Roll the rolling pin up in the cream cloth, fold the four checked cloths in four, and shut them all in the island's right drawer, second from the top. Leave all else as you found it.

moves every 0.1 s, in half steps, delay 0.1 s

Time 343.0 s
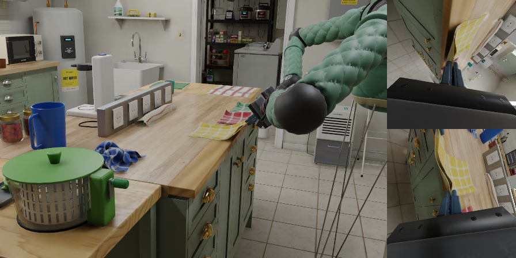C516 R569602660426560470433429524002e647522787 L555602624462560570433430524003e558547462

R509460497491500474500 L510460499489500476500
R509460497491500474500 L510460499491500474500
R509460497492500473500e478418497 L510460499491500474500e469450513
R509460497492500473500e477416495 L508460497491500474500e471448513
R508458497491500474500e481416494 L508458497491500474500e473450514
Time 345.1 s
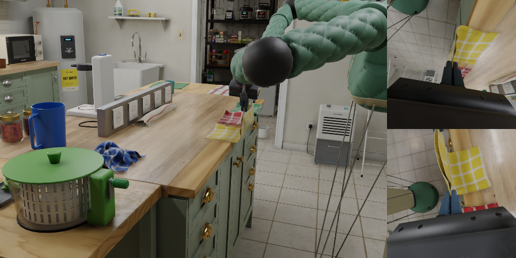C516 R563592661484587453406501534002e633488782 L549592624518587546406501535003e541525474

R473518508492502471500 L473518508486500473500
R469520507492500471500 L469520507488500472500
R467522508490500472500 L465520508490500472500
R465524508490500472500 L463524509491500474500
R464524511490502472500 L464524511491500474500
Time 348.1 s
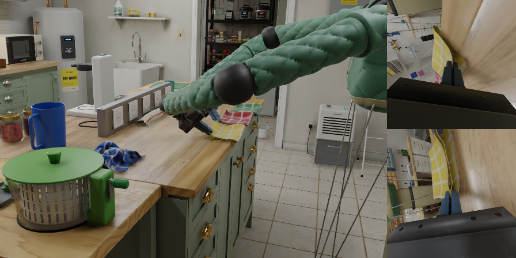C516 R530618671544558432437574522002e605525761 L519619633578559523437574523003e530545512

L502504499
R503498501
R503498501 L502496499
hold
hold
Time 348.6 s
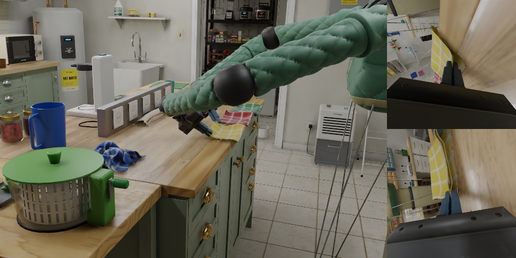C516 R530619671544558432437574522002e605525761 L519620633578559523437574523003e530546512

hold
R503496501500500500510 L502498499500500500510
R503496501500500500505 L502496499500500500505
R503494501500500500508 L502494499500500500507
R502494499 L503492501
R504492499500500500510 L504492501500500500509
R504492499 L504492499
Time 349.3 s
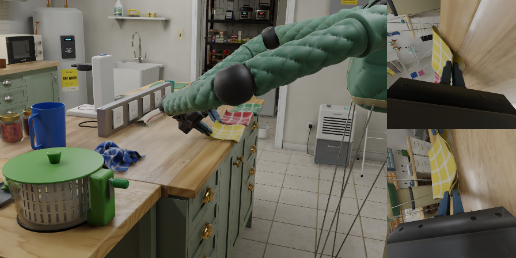C516 R530619671544558432437574522015e605525761 L518619633578559523437574523015e530545512

R501492502 L499492498e493498522
R499492504 L496492499
R494490508500500500503 L491490499500500500504
R492488513 L488490496
R488486515 L482486496
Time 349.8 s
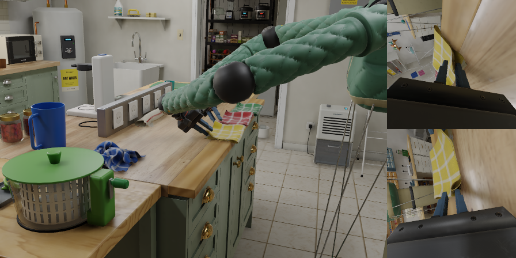C516 R529617672545558432437574522018e605524762 L517617633578558524437574523018e529544512

R487484517 L479484495
R484480521500500500503 L475480494
R480474526e481498483 L468474494
R480470528e479492484 L468468492500500500503
R485464529 L469464492
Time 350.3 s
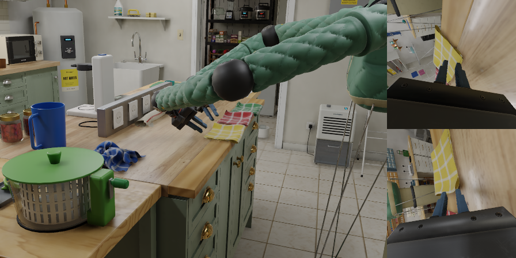C516 R524612678544558432437574522021e604521761 L509613631578558523437574523018e528541513

R493466528506498506500 L479466488497502510497
R499466528518494515500 L487466488495506523500
R507468525526492520495 L493468486494508532497e487454500
R511472524528492524500 L497472486494508536500
R511472526528492524492e499442504 L495470487494508538497
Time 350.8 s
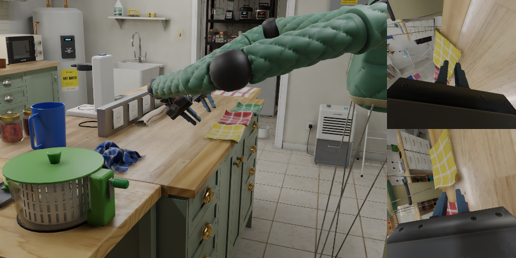C516 R522605684541569440430566528021e606512765 L505606629570569519429566523016e526533510

R514470527530492523500 L495470487492508537500
R516470526530492523497 L497470486493508534497
R520472525530492523500 L501470485494508536500
R523470524528492524500 L505468485493510539500
R528468524528492524500e512444504 L510466486494510536500e496460495
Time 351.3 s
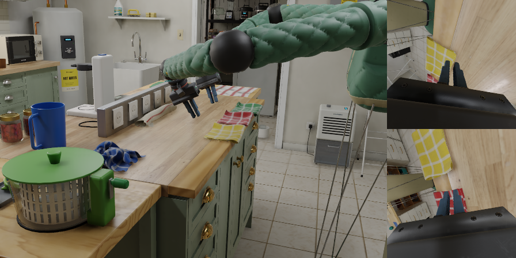C516 R526598692525591466415537537010e613491770 L504598624541591510411537527010e526519502

R533466522528492524497e513440502 L515468484493508534497e498460494
R538466518529492522500 L521466482494508536500
R545468518529492522495 L527466482494508536495
R551468518530492523500e528474513 L531466480494508536500
R543474512521492518500e528500518 L529474485495506527500
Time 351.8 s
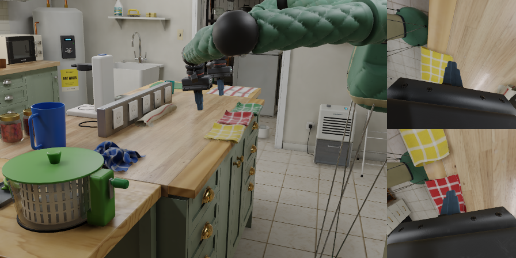C516 R535590697508599490408511537000e619477773 L507590621512599503406511532000e527510497

R521486505510496509500e506512506 L515484495497502514500
R505496502e493512498
hold
hold
hold
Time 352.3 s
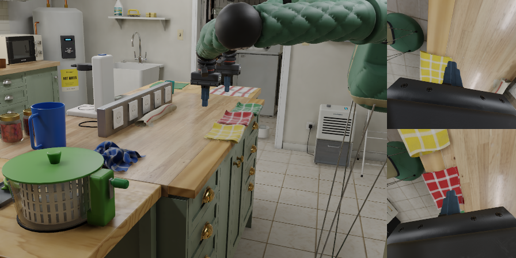C516 R540587699500600499406500534000e624476776 L510587619500600500406500534000e527507496

hold
R508494497 L509494497
hold
hold
hold
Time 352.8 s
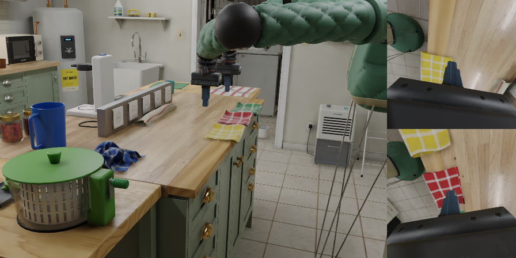C516 R540587698500600499406500534000e625476776 L511587618500600500406500534000e527506495

hold
B500503500
B500509500
R503496497502500499500 B501516500
B501523500
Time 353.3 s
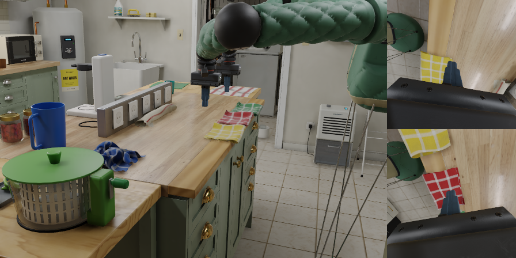C516 R540587697500600499406500534000e623476772 L511587617500600500406500534000e526507492

B501529500
B501535500
B501540500
B502547500
B502550500
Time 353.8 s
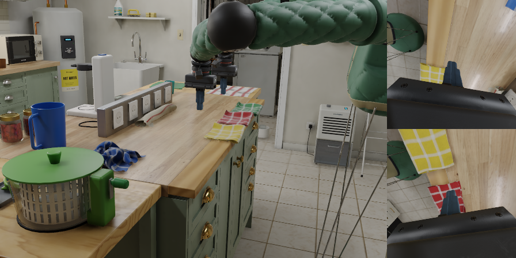C516 R534587682500600500406500534000e617476759 L505587602500600500406500534000e521507478

B502554500
L501498496 B502557500
B502561501
B502561501
B502562500
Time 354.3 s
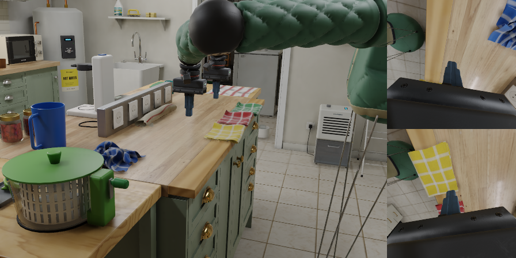C516 R523587655500600500406500534000e607476732 L494587575500600500406500534000e510506452

B502562500
B502562500
B502560501
B502557501
B502554500
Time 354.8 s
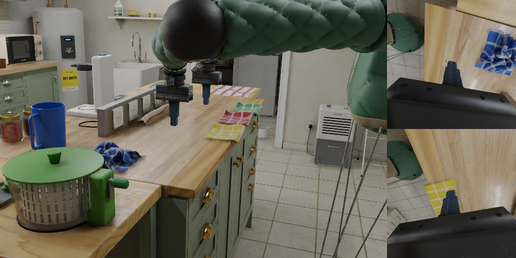C516 R511587625500600500406500534000e595476702 L482587545500600500406500534000e498507422

B501549500
B501547500
B501540500
B501536500
B501529500
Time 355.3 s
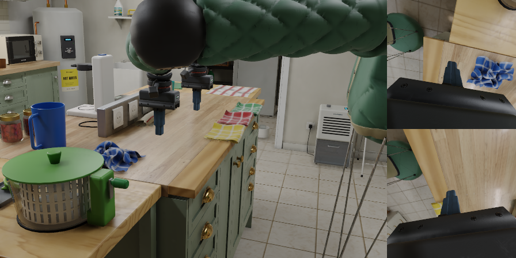C516 R502587600500600500406500534000e586476678 L473587521500600500406500534000e489506398

B501523500
B501516500
B501510500
hold
hold
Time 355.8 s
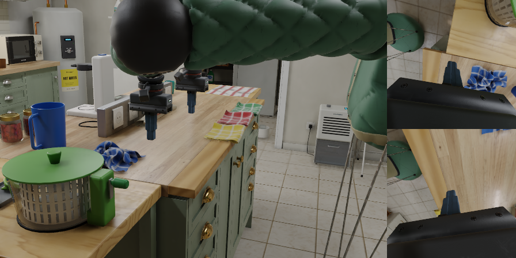C516 R497587590500600500406500534000e582476668 L468587510500600500406500534000e485506388

hold
hold
hold
R474512482 L486512515
R448526468 L472526533
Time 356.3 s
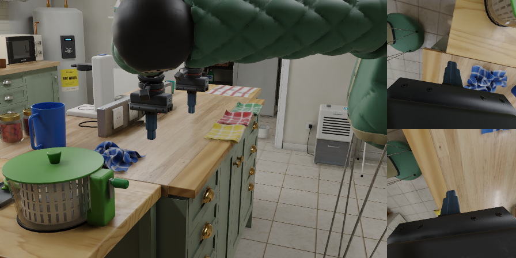C516 R497587590500600500406500534000e579476667 L468587511500600500406500534000e484507389

R435536460 L465536544
R435534461e425532450 L465536544
R438532463e429530449 L467532544
R440530462e430532446 L469530543
R442530461e432540446 L471530542
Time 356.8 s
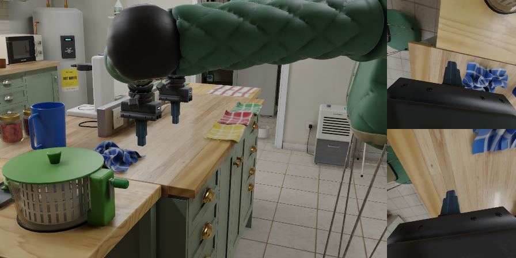C516 R480597580501600500406501534000e562483655 L458597522500600500406500534000e480512402

R442532461e436544446 L471532542
R437532461e437542442 L466532542
R441530466 L469532539500502500500
R463516479 L482518526
R488506491 L495504510
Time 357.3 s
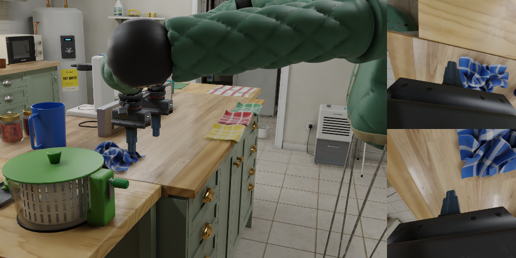C516 R464605571501600500406501534000e549490643 L450606533501600500406501535000e478517414

R504496499
hold
hold
hold
R499500503 L501500502
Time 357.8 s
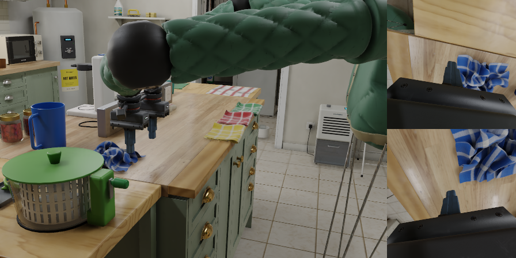C516 R463605570500600500406500534000e549490643 L450606533500600500406500535000e478517414

R499502503 L499500503
R501500502
hold
hold
hold
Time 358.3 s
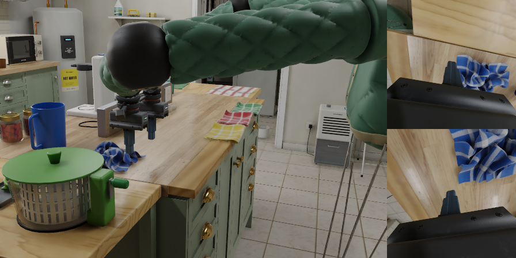C516 R463606571500600500406500534000e549490643 L449606534500600500406500535000e478517414

R484512503 L489512506
R464526506 L475526513
R458532508 L469534515e497522539
R465530508 L473530514
R474526505 L483526510
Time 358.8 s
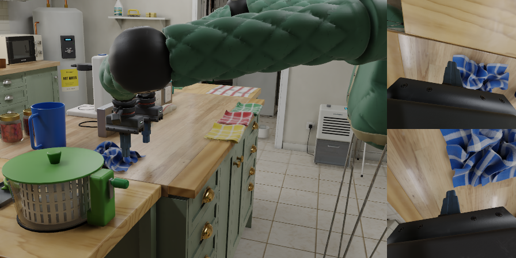C516 R457611572501600500406500534000e546495640 L445611536500600500406500534000e477520418

R482524502e477532472 L490524508
R490522501 L493522505
R494520500 L496520506
R498522501 L498522505
R496520501 L498522505
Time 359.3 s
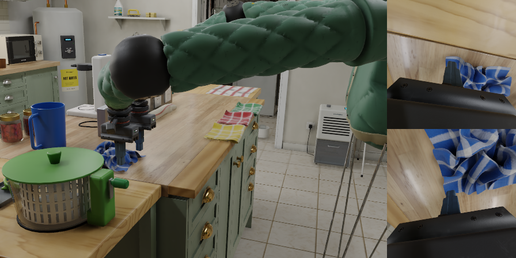C516 R451618572500600500406500534000e543500636 L441618538500600500406500535000e477523422

R498520501 L499520504
R500518500 L501516502
R501508502 L502508499
R503500501
hold
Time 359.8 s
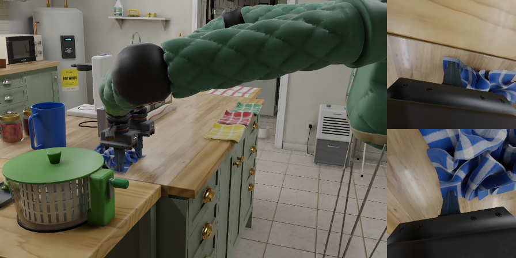C516 R450624573500600500406500534000e542504635 L440624538500600500406500535000e478526424

hold
hold
hold
R502500499 L503498501
R504502501 L503500503
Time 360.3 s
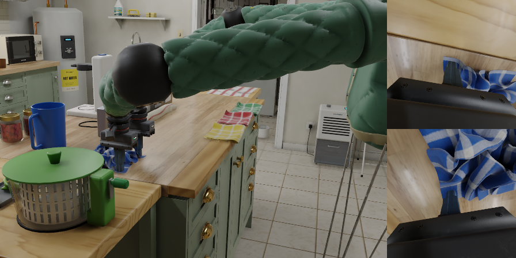C516 R450624573500600500406500534000e542504635 L440624538500600500406500535000e478527424

R504502501 L505502502
R504502501 L504502501
hold
hold
R519500506 L514500497
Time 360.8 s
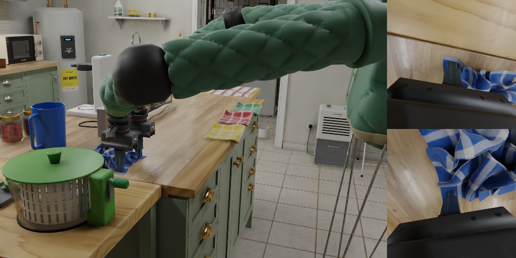C516 R451624573500600500406500534000e542504635 L440624539500600500406500535000e478527424

R534500511 L526500495
R542500517e512504515 L531500493500502500500e501504502
R543500514e511500513 L533500492
R543500514 L531500493500502500500
R541500513 L533500492
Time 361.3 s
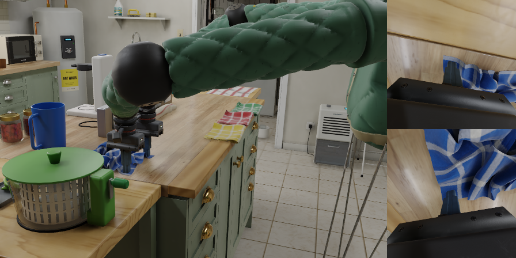C516 R459624575500600500406500534000e545502640 L446624537500600500406500535000e478526421

R540500511 L533500492
R543500512 L535500490500502500500
R545500512 L533500490
R542500511 L535500490
R543500508e508504510 L535500492499502498500
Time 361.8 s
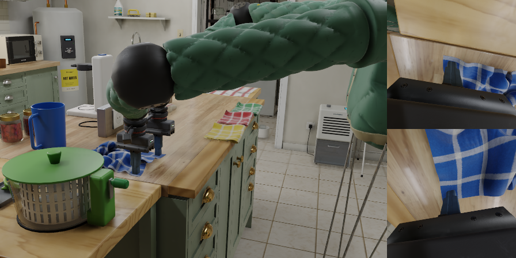C516 R470624579500600500406500534000e552500647 L455624535499600501407499537000e479526417

R543500508 L537500491
R544500510 L536500489
R543500508 L536500489498502501500e501504502
R544500505 L536500489e499502504
R544502505 L539500490500502500500
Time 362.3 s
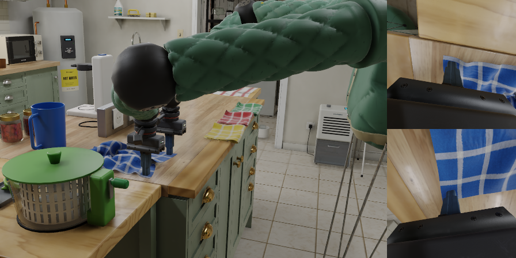C516 R479624581500600500406500534000e556498652 L463624533500600500408500538000e479526414

R546502505e520524520 L539500490
R546500505e528536526 L538500488500502500500
R547500507e528532524 L540500488
R546502505 L540500488499502498500
R546502503 L540500488499502498500
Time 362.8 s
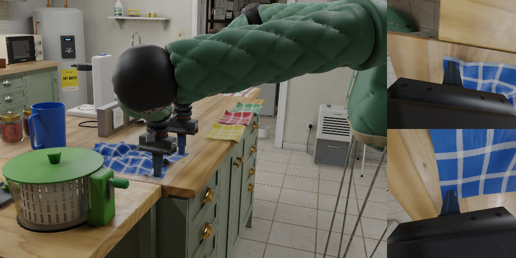C516 R491624583500600500406500534000e565500659 L473624530500600500408500540000e480527410

R547500502 L540500488500502500500
R547500502 L542500487500502500500e502502499
R547502502 L545500488
R547502502 L543500489500502500500
R549500500 L544500486
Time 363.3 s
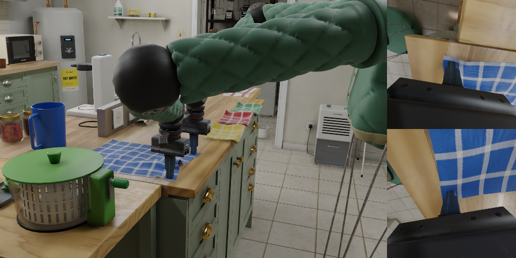C516 R502624583500600500406500534000e572500664 L483624527500600500409499541000e481527408

R549502500 L542500487500502500500
R544502499e520518514 L540500488499502498500
R530500500e513524508 L526500491
L511500496
R504502499
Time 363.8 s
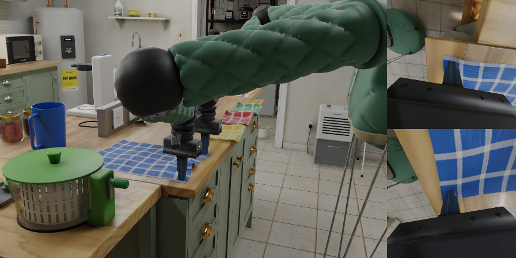C516 R511624583500600500406500534000e577502668 L491624525500600500409500542000e481528406

hold
L501500497
R506500498 L503500497
R518502496 L516500492
R531502491 L529500487
R541500490 L537500485
